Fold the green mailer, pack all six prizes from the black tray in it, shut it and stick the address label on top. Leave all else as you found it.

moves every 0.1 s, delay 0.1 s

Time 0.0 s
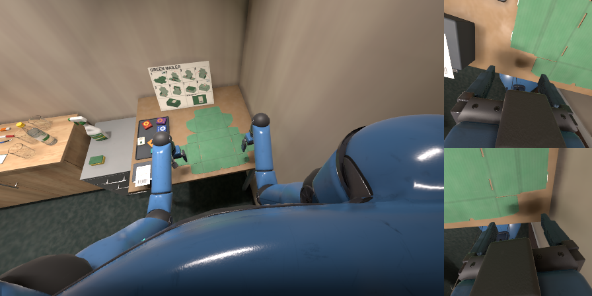C560 R541688356500600500595500530094e545652280 L435692334500600500595500530094e441650256

hold
B502500499
B509499496
B517498492
B524498488
B528497486
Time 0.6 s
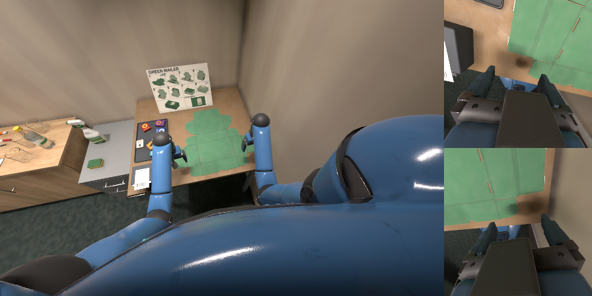C560 R541688356500600500595500530094e545652279 L435692334500600500595500530094e441650254

B530497485
B528497486
B523498488
B517498491
B509499495
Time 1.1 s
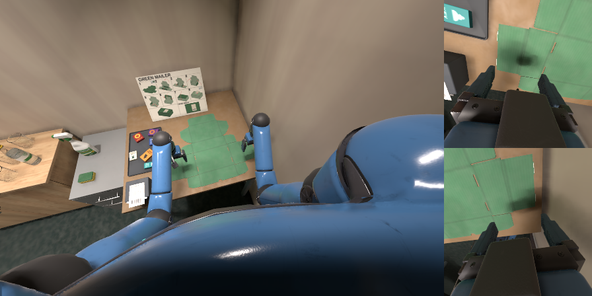C560 R541688356500600500595500530094e545652279 L435692333500600500595500530094e442650255

hold
hold
R490505490501488500500 L510503505504512499460
R480513483501475500500 L520508513507525498460
R476517480501470499500 L525510516508529498460
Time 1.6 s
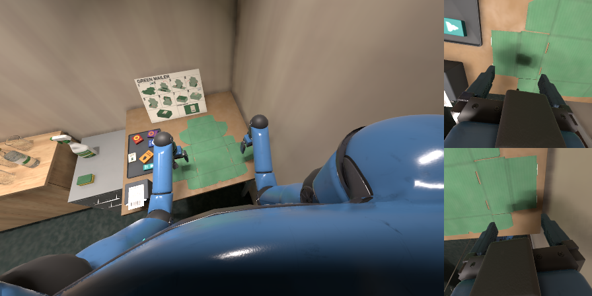C560 R535692352500600501585499552094e545653276 L441694338502600506600497507090e442650256

R476516480501471499500 L525509516509529499500
R476515480501471500500 L525509516509529498460
R477515480501471500500 L525509515509529498460
R477515479501471500500 L525509515509529498460
R476516479501471500500 L525509514509529498460
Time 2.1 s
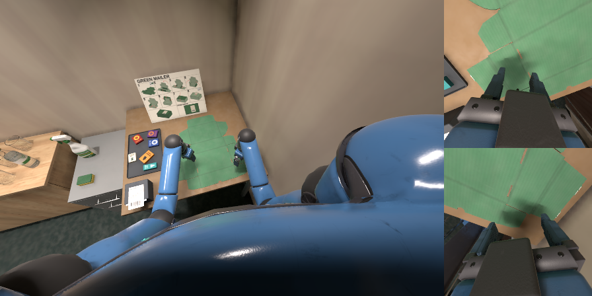C560 R522701340500600503544497590094e545654264 L454700346513597518588498452034e444650256

R476516480501471500500 L525508514508529498460
R476515481501471500500 L525508515508529498473
R476515480501471500500 L525509515509529498500
R476516480501471500500 L525509514509530498500
R476516480501471500500 L525508513509530498500
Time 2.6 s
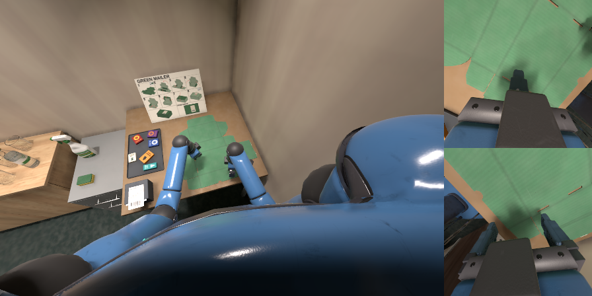C560 R510709330499600505495495600094e549654257 L467704353526594522554505416000e446648260

R478514481501473500500 L525508513509529498500
R487508488500483500500 L525508513509529498500
R496502496 L525509512508529498500
L523510511508527498500
L520511510507523498500
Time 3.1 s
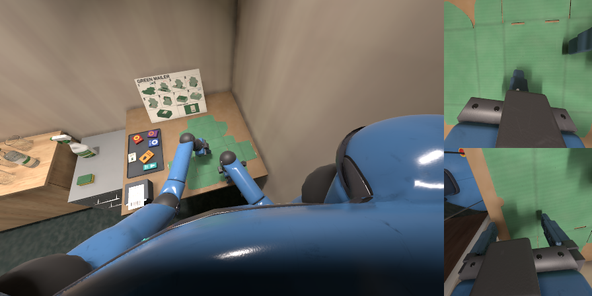C560 R504713325498600505469495595094e550654256 L482710361542589518499520402000e448643271

L513515506504515499500
L506518502502507500500
L502520499501503500500
L501518498
L500513497
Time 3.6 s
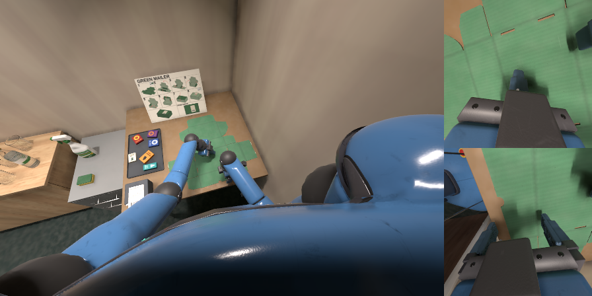C560 R504712326498600505470494595094e550654257 L485717364545588517488524404000e449639280

hold
L500513497
hold
hold
hold
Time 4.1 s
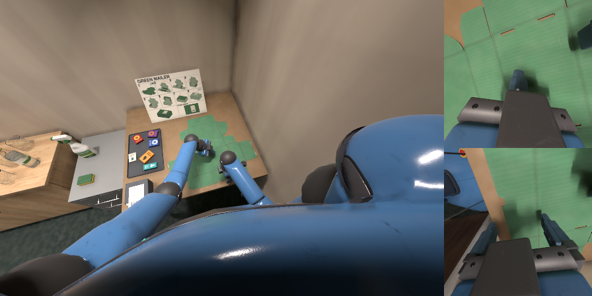C560 R504712326498600505470494595094e550654257 L484717363545588517488525404000e449639279

R499501503
R499501505
hold
hold
hold
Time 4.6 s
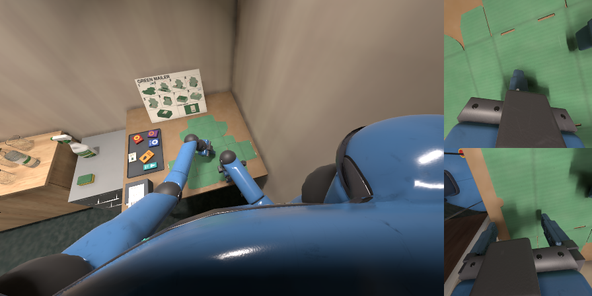C560 R504712326498600505470494595094e549654258 L484717364545588517488525404000e449639279

R500507504
R499514506
R499517507
R499515508
R498509509
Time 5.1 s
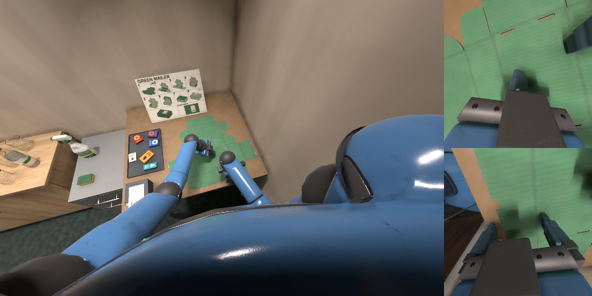C560 R504719328498600505470495595094e548654259 L484717363545588517488525404000e449639279

R497503510
R497503513
R497502512
R498501509
R498498509
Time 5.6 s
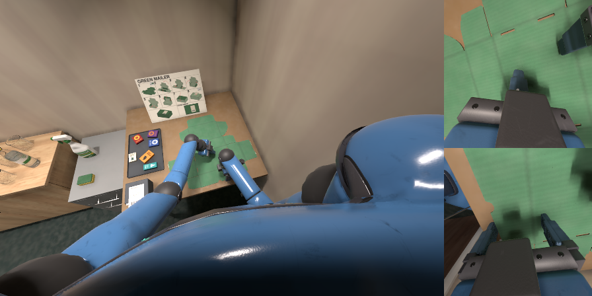C560 R503719331499600503469497595094e546654263 L484717364545588517488525404000e449639280

R498494508
R497490508
R497487509502500501500
R496484511
R495484512
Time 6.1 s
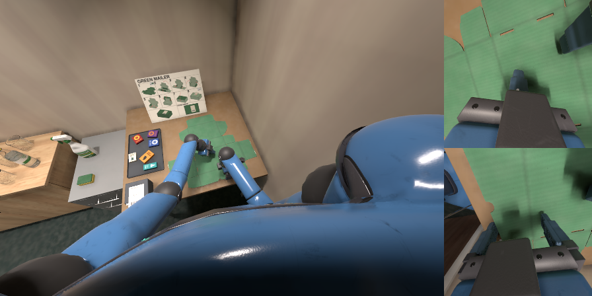C560 R503714332499600504469496595094e546654263 L484717364544588518488525404000e449639280

R495485514
R496487513
R498489509
R507497497503500501500
R515505487506500502500
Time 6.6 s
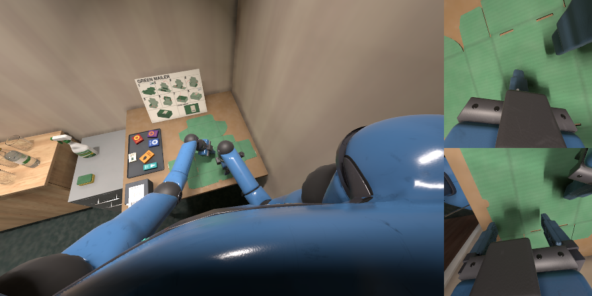C560 R503708334497600508469491595094e546654263 L484717364545588517488525404000e450639279

R519510485508500503500
R520512491508500503500
R520515499508500502500
R519516504507500502500
R512511504504500501500
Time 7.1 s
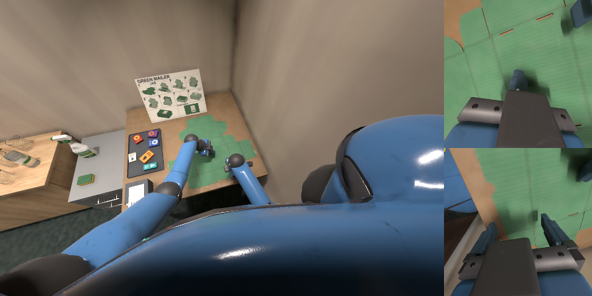C560 R513714331493597522470477593094e554653248 L484717364545588517488525404000e449639279

hold
R500501502
R500501502500500500500
hold
R497501500498500500500
R485501497492500498500
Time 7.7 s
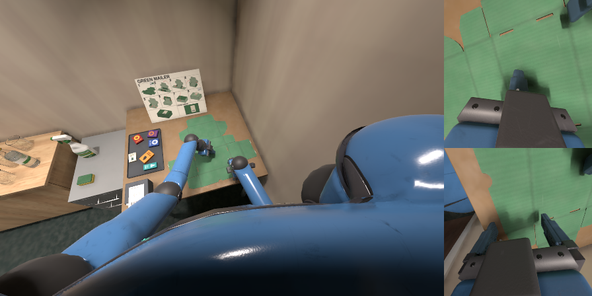C560 R513715331493598521470478593094e554653248 L484717364544588518488525404000e449639279

R473502495486499496500
R475504497487499496500
R484507499492500497500
R493509502496500499500
R498510504
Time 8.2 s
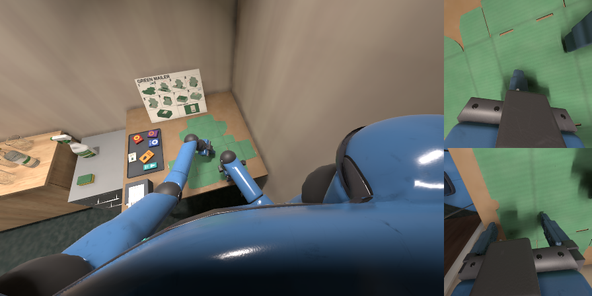C560 R504718329498600505469494595094e548654259 L484717364545588517488525404000e450639279

R499507507
R498504509
R497503512
R496503513
R497501510
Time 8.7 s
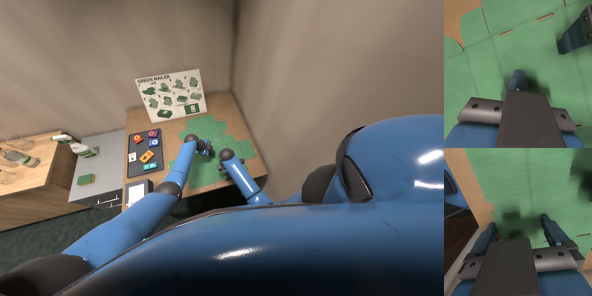C560 R503719332499600503469497595094e546654263 L484717364544588518488526404000e449639280

R498498509
R498494509
R497490509
R496487510
R496485512
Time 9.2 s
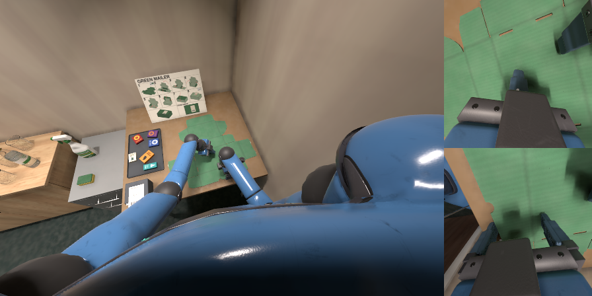C560 R503715332499600503468497595094e545654263 L484717364544588518488526404000e449639280

R495484514
R500501502500500500500 L500502502500500500510
L500501502500500500505
hold
L500502499
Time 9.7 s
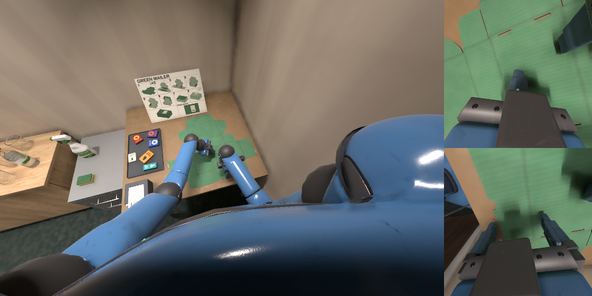C560 R503714332499600503468497595094e546654262 L484716364544588518488526404002e449639278

hold
hold
R500500500 L500501500499499500500
R502499495501499500500 L498494502497498500500
R504497489502498501500 L497488503497497500500
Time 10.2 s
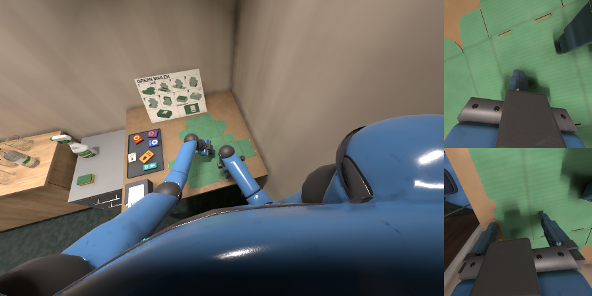C560 R503713331499600504468496595094e546654261 L484716364544588517489524404000e449639278

R503498491 L498497502498497500500
L499512499
L500519499
L500518499
R500501501 L500519497
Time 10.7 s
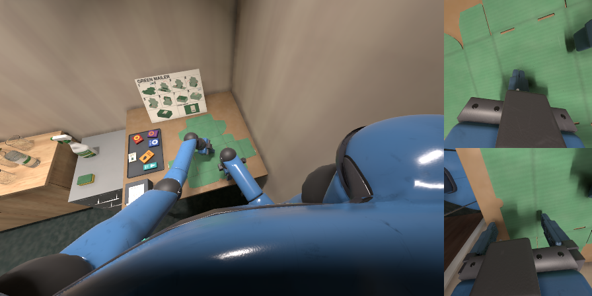C560 R504713330498600505466494594094e548654260 L483717366544588517492523403000e449637283

hold
hold
hold
hold
hold
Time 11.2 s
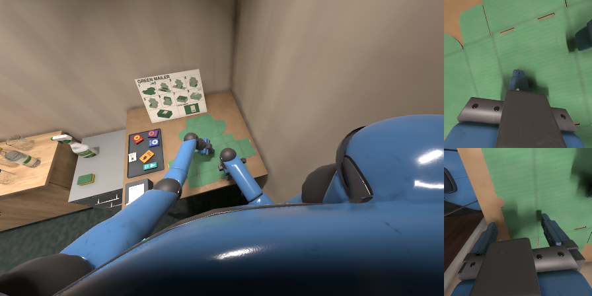C560 R504713330498600505466494594094e548654260 L483717366544588518492524403000e449637283

R500502504
hold
hold
R499502504
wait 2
R500508505
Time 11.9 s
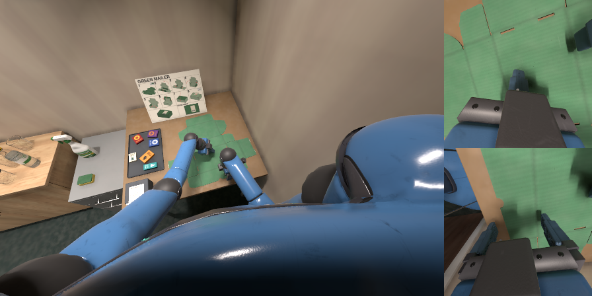C560 R504713330498600505466494594094e548654261 L483717366544588518492524403000e449637283

R499514508
R499515509
R499514509
R498509509
R497504510
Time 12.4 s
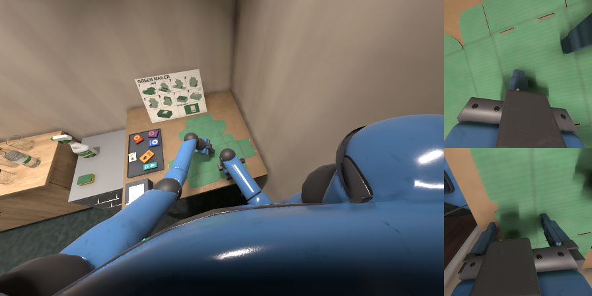C560 R504719333498600504466495594094e546654263 L483717367544588518492524403000e449637283

R497504512
R497503512
R497501511
R498499508
R498494508
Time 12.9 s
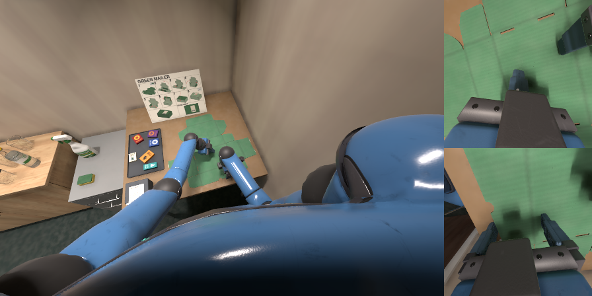C560 R503718334499600504466496594094e545654265 L483717367544588518492524403000e449637283

R498491508
hold
hold
hold
R497494509
